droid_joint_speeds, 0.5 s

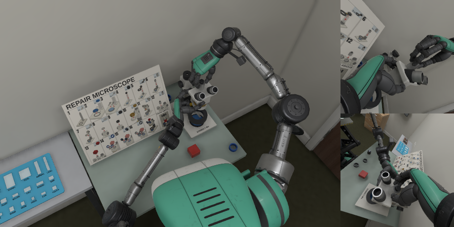R joints 128 55 -101 67 136 -94 -70, 548 -302 284, 0 0 -100, 4 100 0, 26, tips 15 26 124, 24 67 125, 6 67 126, -9 40 66, -21 39 59. L joints 55 -1 -58 89 2 -25 122, 536 -281 213, 3 -100 0, -100 -3 0, 52, tips 16 -13 124, 24 -80 125, 6 -81 125, -10 -43 56, -22 -42 51. Torso joints 177. Base. Camera -44 184 1229, 47 -27 -84, -48 -88 2

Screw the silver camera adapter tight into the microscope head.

[-0.03, -0.04, 0.02, -0.07, 0.01, -0.07, -0.10, 0.93, 0.002, 0.020, -0.005, -0.001, -0.009, -0.003, 0.000, -0.010, -0.006, 0.000, 0.000, -0.003, 0.000, 0.000, -0.004, 0.00, 0.00, 0.00, 0.00, 0.00, 0.00, 0.00, 0.61, 0.000, 0.000, 0.000, 0.000, 0.000, 0.000, 0.000, 0.000, 0.000, 0.000, 0.000, 0.000, 0.000, 0.000, 0.000, 0.000, 0.000, 0.000, 0.000]
